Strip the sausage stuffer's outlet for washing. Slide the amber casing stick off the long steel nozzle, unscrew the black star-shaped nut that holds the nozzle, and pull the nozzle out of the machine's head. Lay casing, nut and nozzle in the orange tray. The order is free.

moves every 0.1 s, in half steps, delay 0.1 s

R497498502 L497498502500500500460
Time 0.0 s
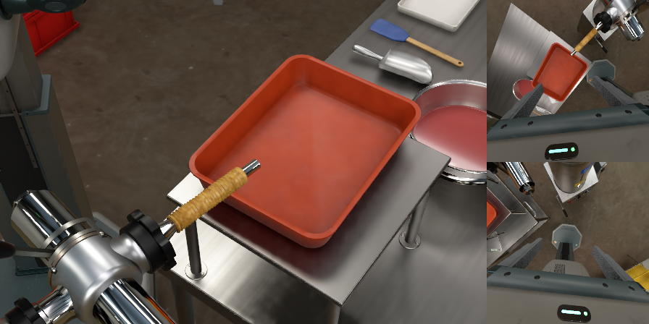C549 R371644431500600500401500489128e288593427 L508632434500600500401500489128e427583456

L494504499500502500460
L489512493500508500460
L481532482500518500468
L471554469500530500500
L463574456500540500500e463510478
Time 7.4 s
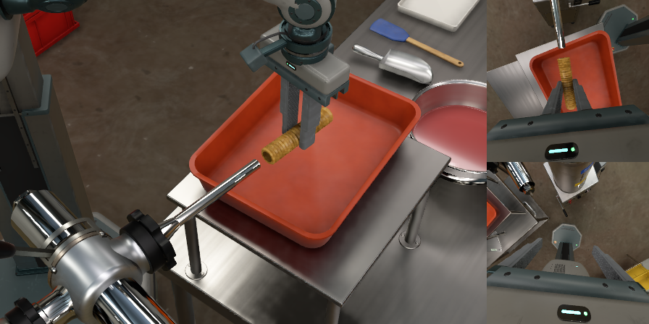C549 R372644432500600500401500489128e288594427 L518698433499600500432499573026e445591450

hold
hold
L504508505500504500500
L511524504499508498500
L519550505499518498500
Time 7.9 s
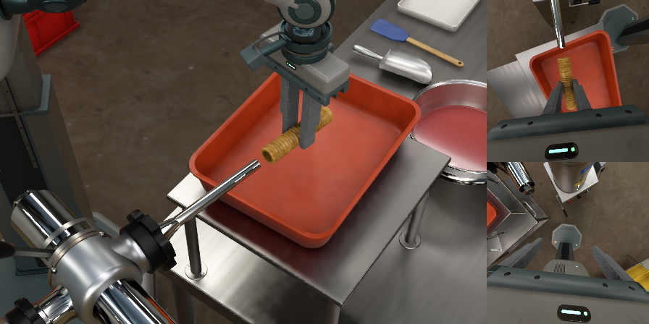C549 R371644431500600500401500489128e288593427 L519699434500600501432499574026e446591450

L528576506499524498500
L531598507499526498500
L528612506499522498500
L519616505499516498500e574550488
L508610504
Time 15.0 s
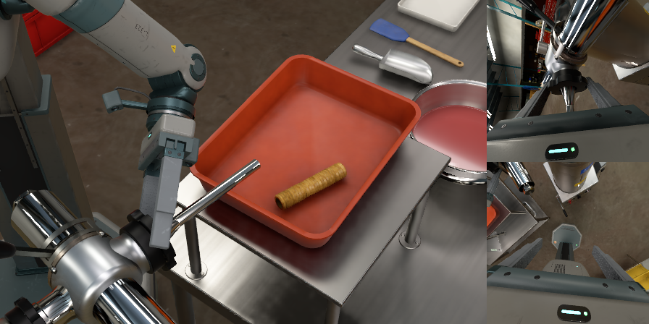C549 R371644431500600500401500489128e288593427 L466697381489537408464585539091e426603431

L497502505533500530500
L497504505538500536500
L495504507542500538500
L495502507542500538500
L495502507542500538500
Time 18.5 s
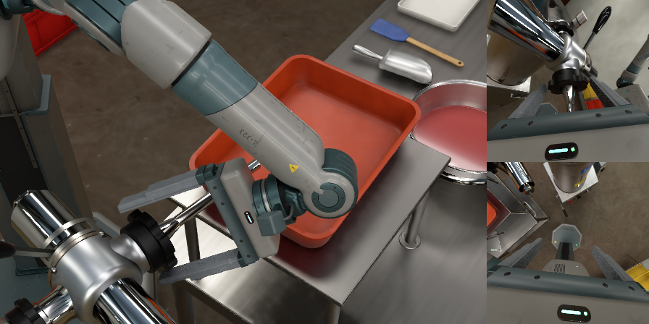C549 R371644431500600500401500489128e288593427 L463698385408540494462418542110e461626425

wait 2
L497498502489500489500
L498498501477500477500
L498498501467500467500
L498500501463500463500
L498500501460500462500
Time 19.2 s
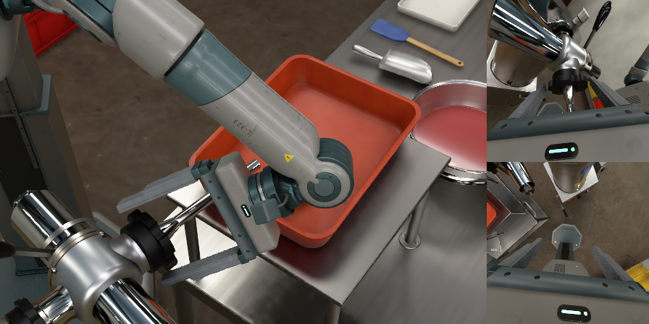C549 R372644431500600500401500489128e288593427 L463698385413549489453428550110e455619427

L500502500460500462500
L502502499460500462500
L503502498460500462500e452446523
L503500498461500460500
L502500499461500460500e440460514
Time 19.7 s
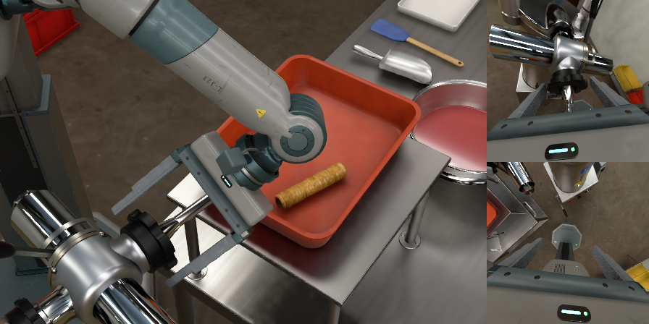C549 R371644431500600500401500489128e288593427 L464699384427563473438457566110e445608431

L502498499461500460500e430474501
L500498500460500462500
L500498497460500462500
L502498499460500462500
L503498500460500462500
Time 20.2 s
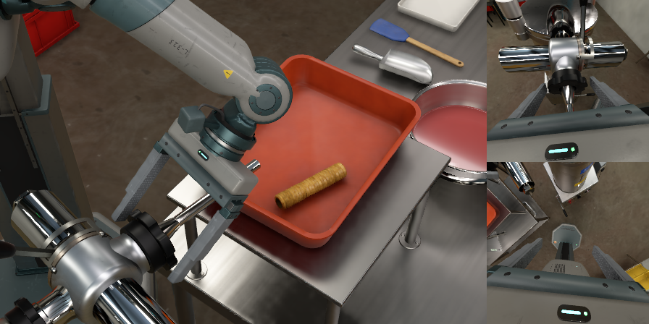C549 R371644431500600500401500489128e288593427 L464699384445570455432494573110e433601434

L503496500460500462500
L502496499460500462500
L502496499462500461500
L502496499470500468500
L500496500477500477500
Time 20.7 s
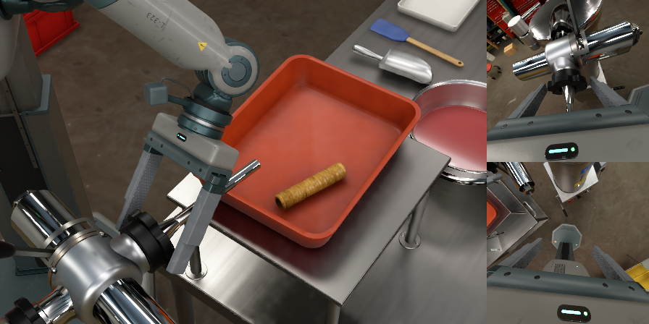C549 R371644432500600500401500489128e288594427 L465699383463567436435530569110e427597437

L500498500486500485500
hold
L500498503
L498498504500500500460
L498496504500500500460
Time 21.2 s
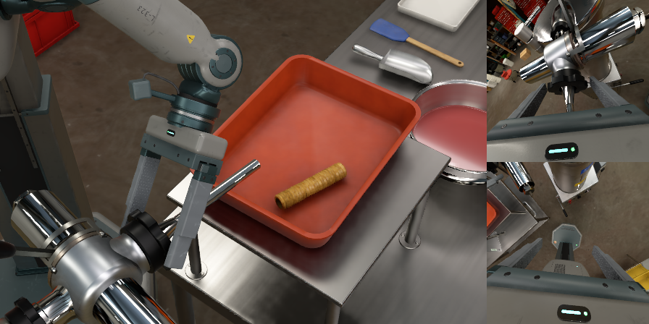C549 R371644431500600500401500489128e288594427 L466699383468565431438541567110e425596437

L498496504500500500460
L498498504500500500490
L497498502501500502490
L495498504508500507490
L495498504514500515500
L495498507523500523500
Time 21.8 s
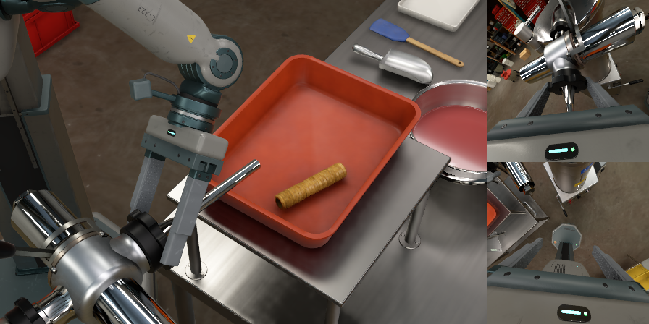C549 R371644431500600500401500489128e288593427 L466699383467565432437539567088e426596437

L493498508531500529500
L493498508537500534500
L493498508538500536500
L493498508540500538500
L493498508540500538500
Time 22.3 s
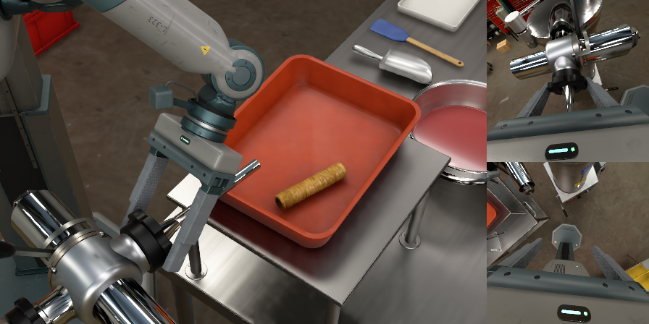C549 R372644431500600500401500489128e288593427 L465699383453571447432509573088e431600435

L493498508540500538500
L493496508540500538500
L493496508540500538500
L493496508540500538500
L493496508538500536500
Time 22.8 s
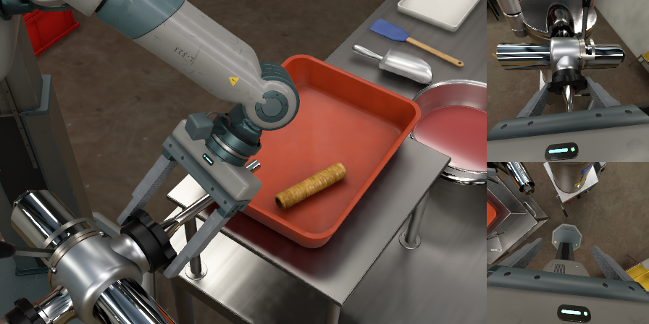C549 R371644431500600500401500489128e288593427 L464699384435568466434472570088e440608430

L493496508538500536500
L493494508538500536500
L493494508540500538500
L495494507540500538500
L495494507538500536500e559564484
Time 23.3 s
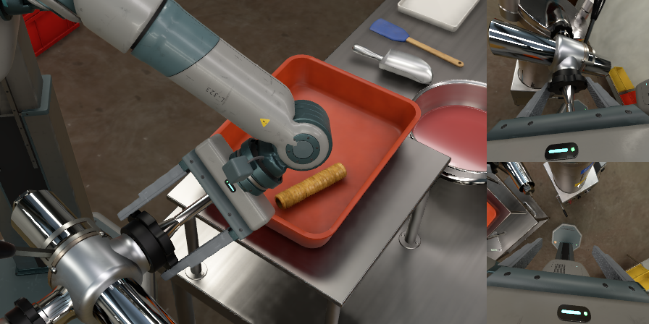C549 R371644431500600500401500489128e288593427 L464698385419556483446439558088e451618426

L495494507532500531500
L497494505523500523521
L497496505513500513500
hold
L497498502502500503500
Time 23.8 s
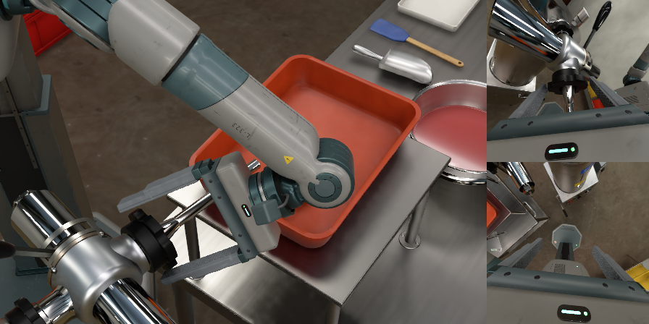C549 R372644431500600500401500489128e288593427 L463698386410544493458421545109e457625425

hold
L496498501
hold
hold
hold
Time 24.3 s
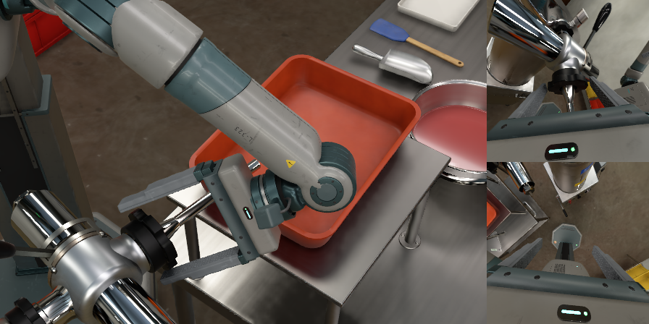C549 R371644431500600500401500489128e288594427 L463698386410543493459420544109e458626424

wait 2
L497496502491500492500
L498498501485498484500
L498498501475498474500
L498500501468498469500
L500500500462500464500
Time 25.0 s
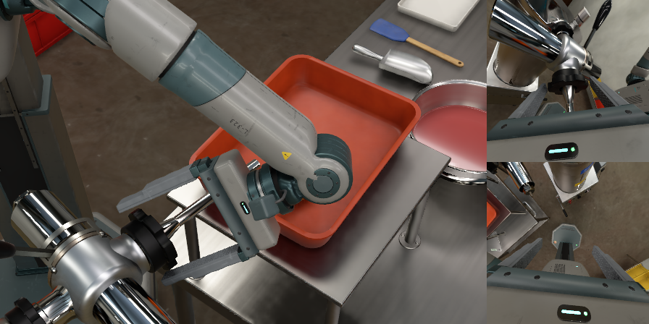C549 R372644431500600500401500489128e288594427 L463698385414549488452428550109e453620426

L500500500460500462500
L502502499459502461500
L502502499462500461500e449448519
L502500499462500461500
L502498499462500461500
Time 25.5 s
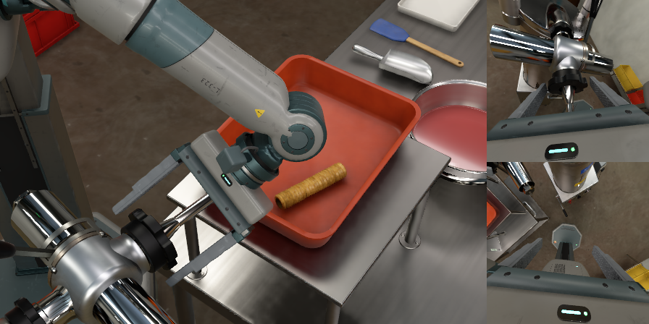C549 R371644431500600500401500489128e288593427 L464698385428564473438458566109e443609430

L502498499459500461500
L502498499459500461500
L502498499459500461500
L502498499462500461500
L502498499462500461500
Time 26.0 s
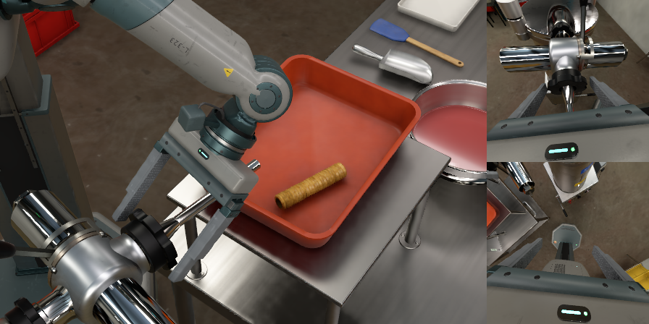C549 R371644431500600500401500489128e288593427 L465699384446570454431494572109e433601434

L502498499462500461500
L502498499460500462500
L502496499462500464500
L503496500468500469500
L503496500477500477500e489492509
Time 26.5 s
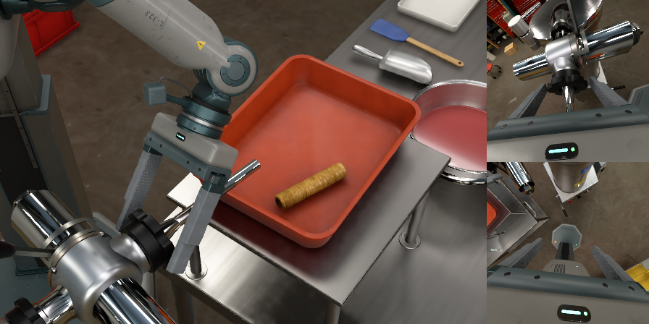C549 R371644431500600500401500489128e288593427 L465699383463567436434530569109e427596438

L501496502486500485500
hold
hold
L497498502499500498460
L497498502500500500460
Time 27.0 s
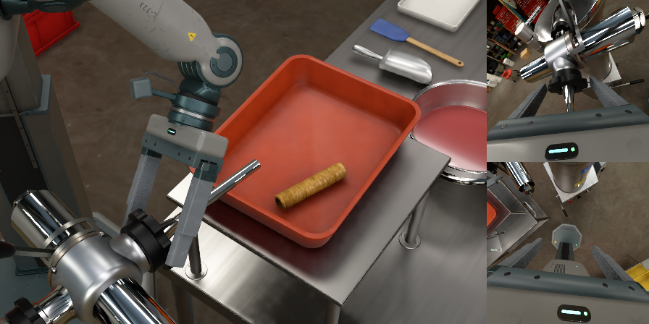C549 R371644431500600500401500489128e288594427 L466698383469564430437541566109e426595439

L497498502500500500460
L497498502500500500490
L497498502501500502490
L495498504508500507490
L495498504515500513500
L494500505524500521500
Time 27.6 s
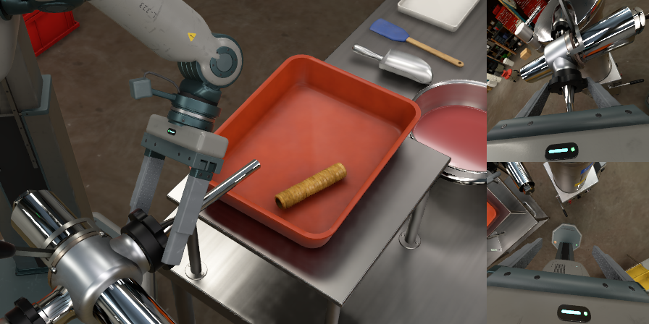C549 R371644431500600500401500489128e288594427 L466698383468565431437539567091e427595439

L494500505531500529500
L492500506537500534500
L493500508538500536500
L493498508540500538500
L493498508540500538500
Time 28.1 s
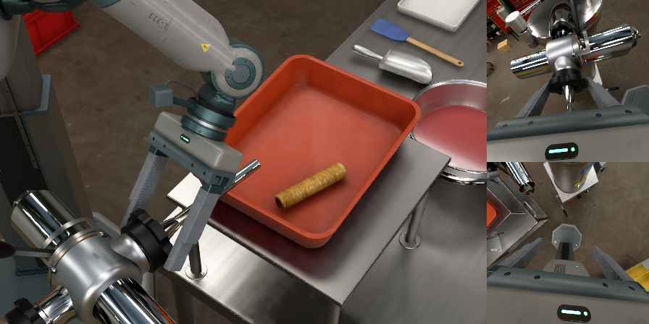C549 R372644431500600500401500489128e288594427 L465699383454571446432510572091e432599436

L493498508540500538500
L492498506540500538500
L492496506540500538500
L492496506540500538500
L492496506540500538500
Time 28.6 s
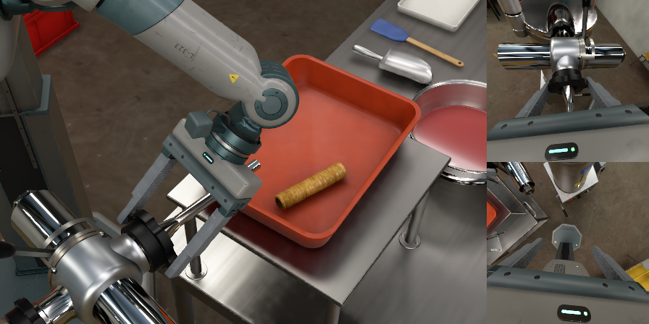C549 R372644431500600500401500489128e288594427 L465699384436568466434473570091e441607431

L492496506540500538500
L493496508538500539500
L493494508538500539500e564560481
L493494508538500539500e562562482
L493494508537500537500e559562484
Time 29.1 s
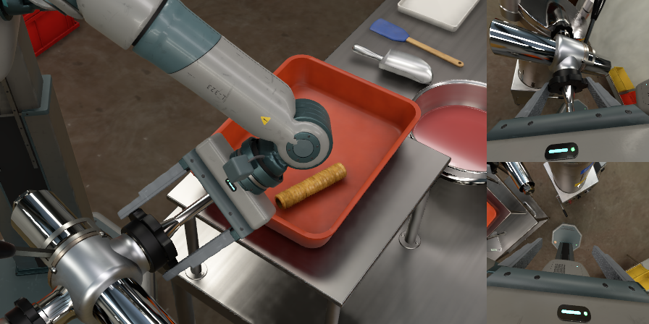C549 R371644431500600500401500489128e288593427 L464698385419557483445439558091e452617427

L494494505532500531500
L494496505523500523519
L495496504514500515500
hold
hold
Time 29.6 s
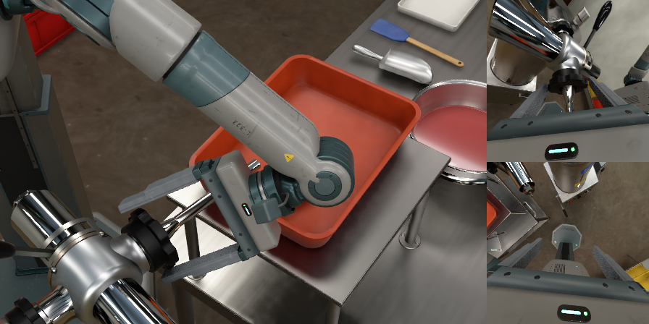C549 R372644431500600500401500489128e288593427 L464698386411544492457421545110e458625425

hold
hold
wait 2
L497500502492500493500
L498500501485498487500
L497500500474498477500
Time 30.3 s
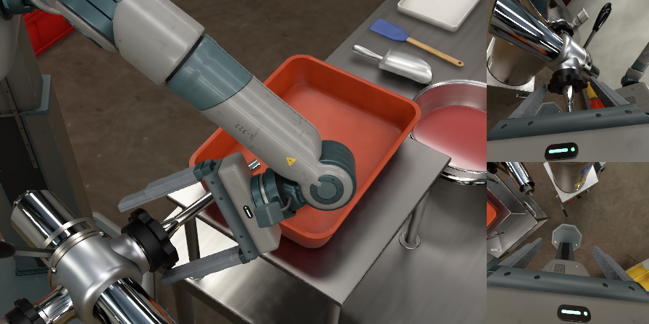C549 R372644431500600500401500489128e288593427 L464698386411544492457422546110e457624425

L497500500468500469500
L498500501463500466500
L500500500460500462500
L502500499459500461500
L502500499461500460500
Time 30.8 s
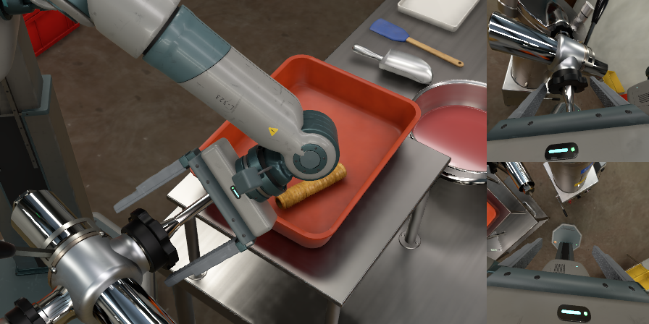C549 R371644431500600500401500489128e288593427 L464698385421558479443444560110e448613428

L502500499461500460500e449450522
L502500499462500461500
L502498499460500462500
L503498500460500462500
L502498499460500462500
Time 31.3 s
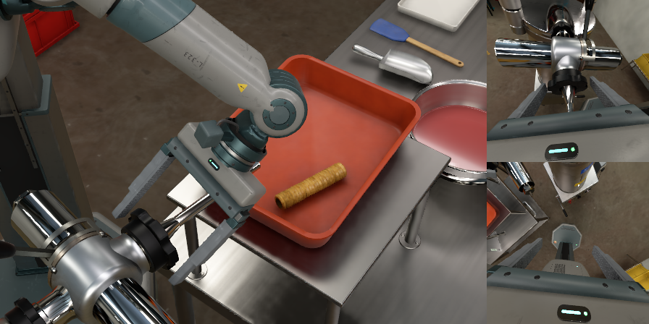C549 R371644431500600500401500489128e288594427 L464699384438569462433479571110e438603433

L502498499461500460500
L502498499461500460500
L502498499462500461500
L502496499462500461500
L502496499463500463500
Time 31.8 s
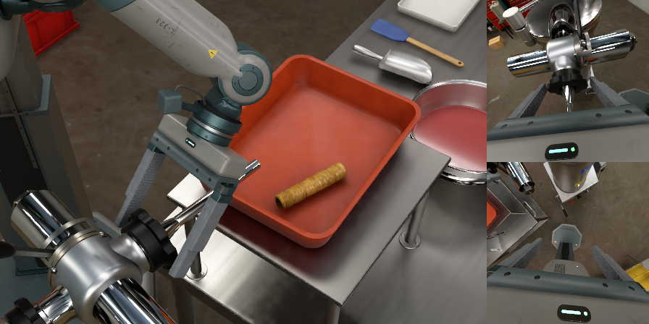C549 R371644431500600500401500489128e288594427 L465699383456570443432516572110e430597438

L503496500468500469500e484484512
L501496502477500477500
L501498502486500485500
hold
L498498501
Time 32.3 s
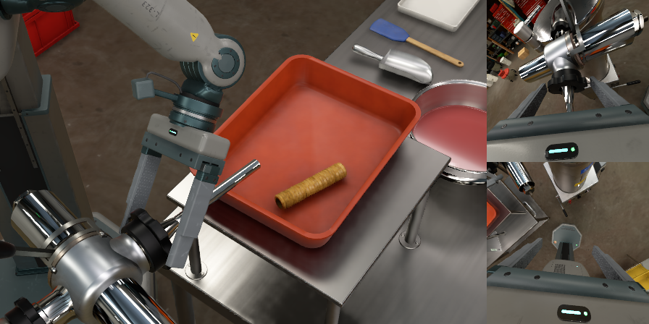C549 R371644432500600500401500489128e288593427 L466699383468565431437540567110e428594440

L497498502500500500460
L497498502500500500460
L497496502500500500460
L498498504500500500490
L497498502501500502490
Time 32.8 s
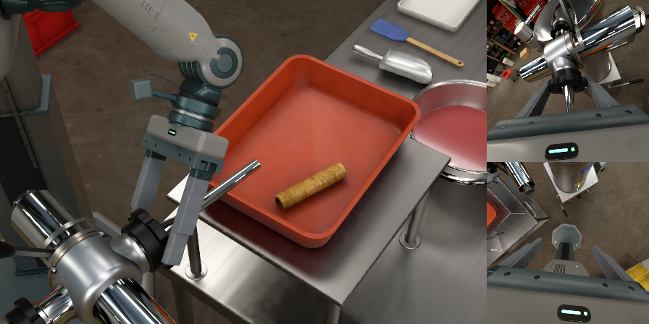C549 R371644431500600500401500489128e288593427 L466699383469565431437541566089e428594440

L495498504505500506490
L495498504513500513500
L495498507523500523500
L493498508532500531500
L493498508536500536500
L493498508538500539500
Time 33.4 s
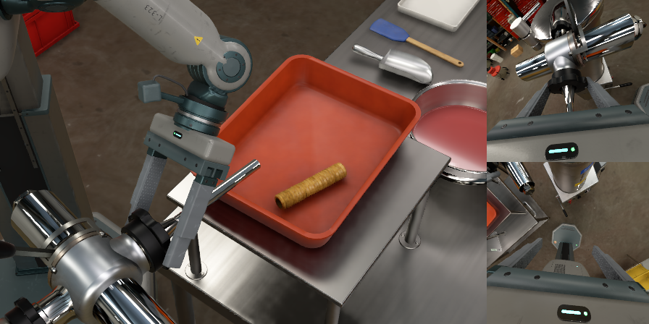C549 R371644431500600500401500489128e288593427 L466699383461569439433524571089e430596438

L493498508538500539500
L493498508540500538500
L493496508540500538500
L493496508540500538500
L493496508540500538500
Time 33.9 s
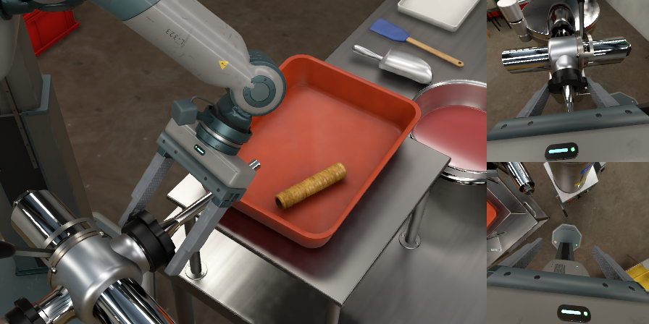C549 R371644431500600500401500489128e288593427 L465699384442570458432487572089e438603434

L493496508538500536500
L493496508537500537500
L495494507537500537500
L495494507538500539500e562560479
L495494507538500539500e564562481
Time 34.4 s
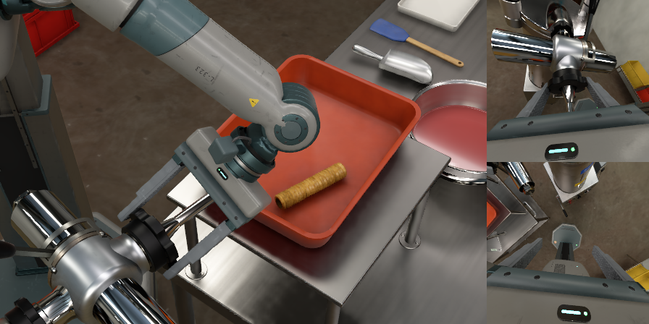C549 R371644431500600500401500489128e288593427 L464699385425562476440452564089e448612429

L495494507538500539500e562564482
L495494507537500537500
L497494505532500531500
L497494505523500523521
L497496502514500515500
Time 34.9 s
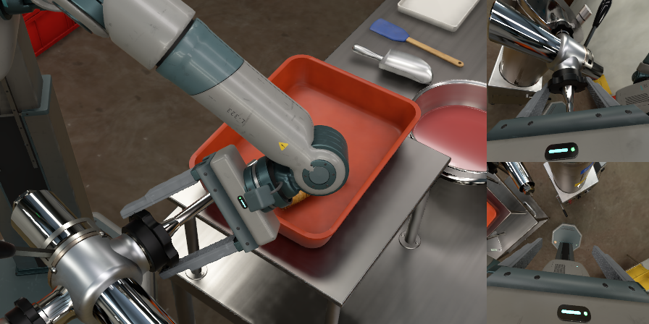C549 R371644431500600500401500489128e288593427 L464698386412547490455425547095e458623426

hold
hold
hold
hold
L497498502
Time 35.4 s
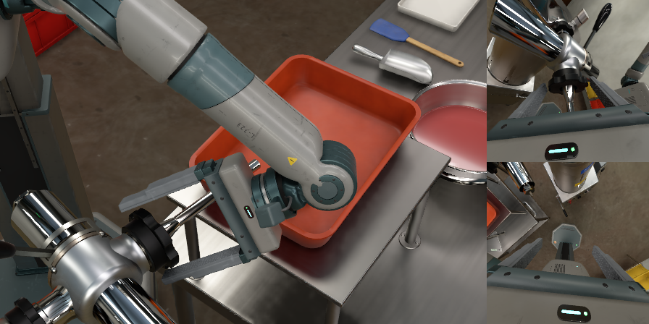C549 R371644431500600500401500489128e288593427 L464698386410543492458420544110e459625425

hold
hold
L498498504492500493500
L500498503483500485500
L498498501473500475500
L498500501467500467500
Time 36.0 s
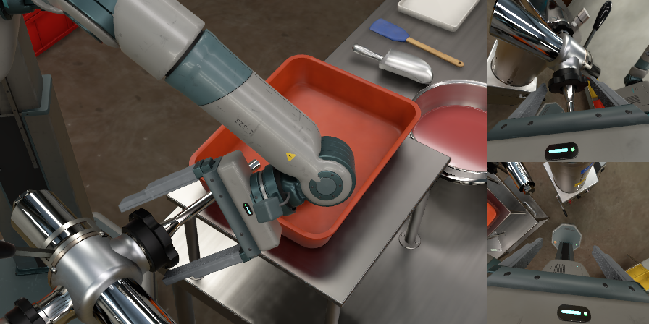C549 R372644431500600500401500489128e288593427 L464698386413547489454426549110e457622426

L497500500463500463500
L500502500460500462500
L502500499460500462500
L503500498460500462500e453448524
L502500499460500462500
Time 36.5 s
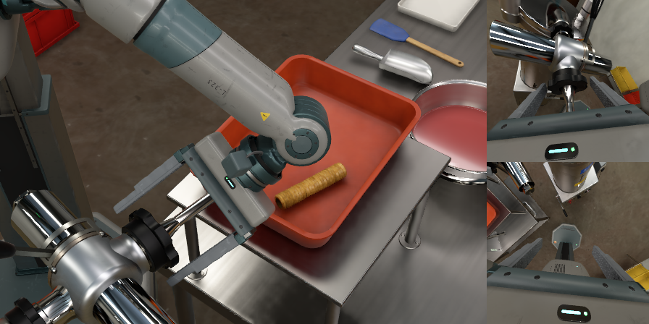C549 R371644431500600500401500489128e288593427 L464698385426562474439454565110e447611430

L502500499462500461500
L503500500461500460500e434468506
L502498499461500460500e429478497
L502498499459500461500
L500498497460500462500
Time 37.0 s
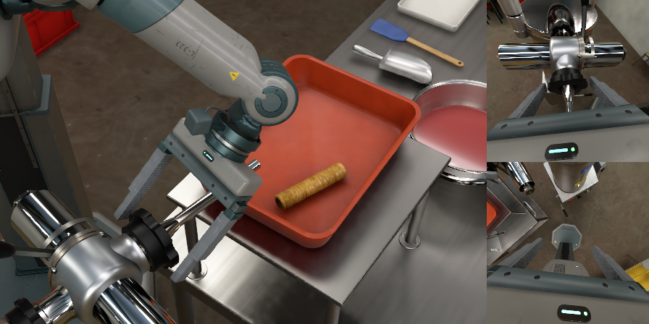C549 R371644432500600500401500489128e288593427 L465699384444570456432490572110e435603433

L502498499460500462500
L503498500462500461500
L503496500462500461500
L502496499463500463500
L502496499468500469500
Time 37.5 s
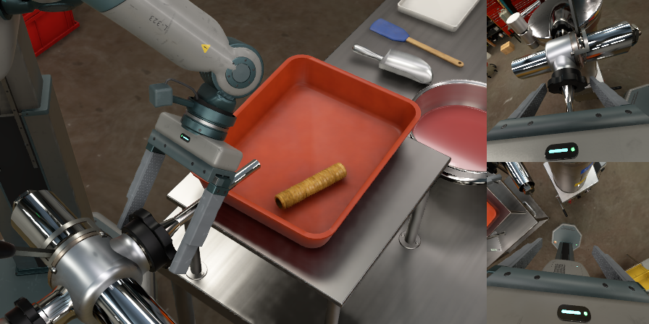C549 R371644432500600500401500489128e288593427 L466699383461568438434527570110e427598436

L500496500476500476500
hold
hold
hold
L498498501500500500460
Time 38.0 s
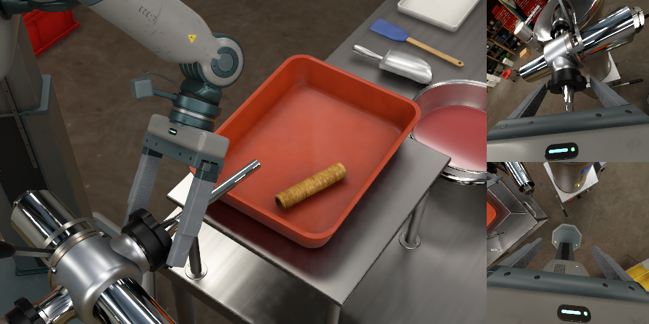C549 R371644431500600500401500489128e288593427 L466699383469565431437541566110e425597437

L497498502500500500460
L497498502500500500460
L497498502500500500490
L497498502501500502490
L495498504505500506490
L495498504513500513500
L495500507523500523500
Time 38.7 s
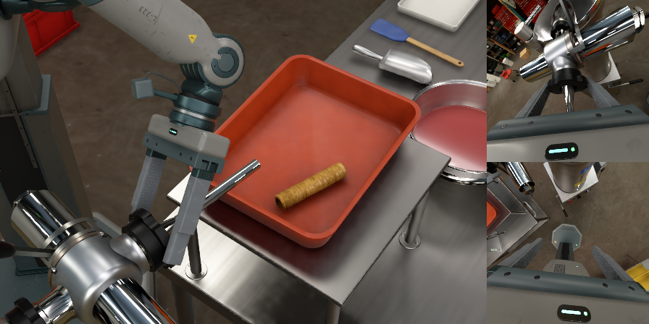C549 R371644431500600500401500489128e288593427 L466699383468565431437539567091e426597437

L493500508532500531500
L493500508536500536500
L493498508538500539500
L493498508540500538500
L493498508540500538500
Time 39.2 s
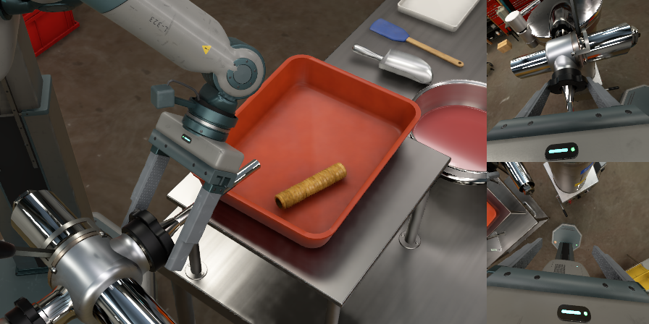C549 R371644431500600500401500489128e288593427 L466699384453571447432510572091e431600434

L493498508540500538500
L493498508538500539500
L493496508538500539500
L493496508540500538500
L493496508540500538500
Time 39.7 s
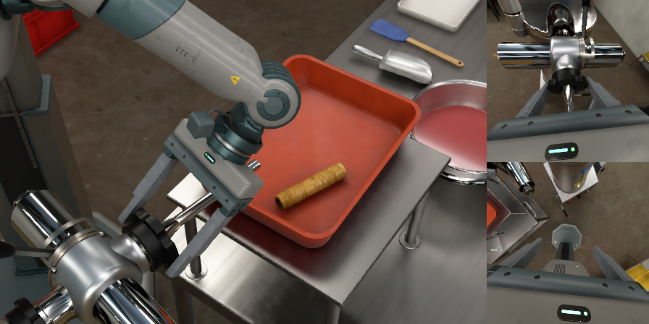C549 R371644431500600500401500489128e288593427 L465699385435568466434472570091e440608430

L493496508540500538500e562554479
L495496507540500538500
L495494507538500539500
L495494507538500539500
L495494507537500537500
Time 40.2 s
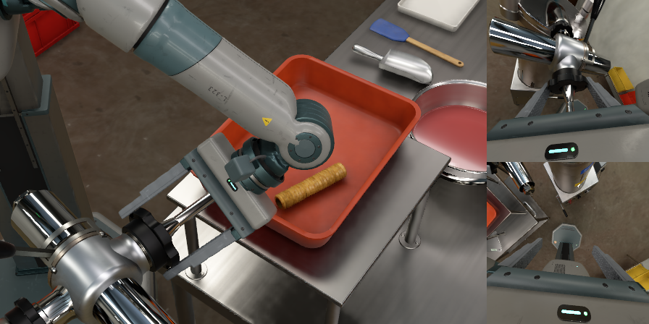C549 R371644431500600500401500489128e288593427 L464698386419556483446439558091e452618426

L497494505531500529500
L497496505523500523519
hold
L497496502506500508500
L496496501
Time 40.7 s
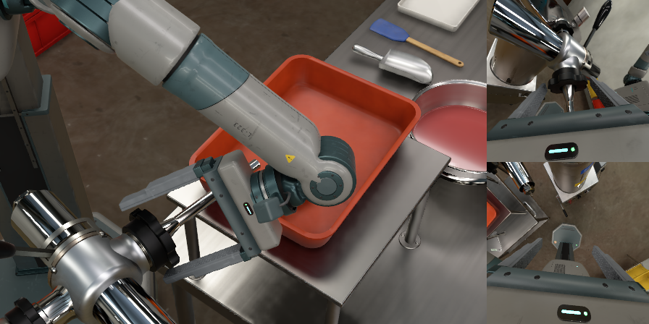C549 R372644431500600500401500489128e288593427 L464698386410544492458421545110e458626424

hold
hold
hold
hold
hold
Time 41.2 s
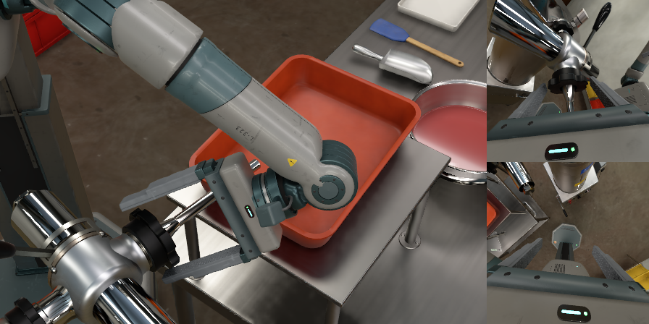C549 R371644431500600500401500489128e288593427 L464698386410543493458421544110e458626424

L497498502492500493500
L496498501483500485500
L496498498473500475500
L497500500467500467500
L500502500464500464500
L500500500462500461500e451446518
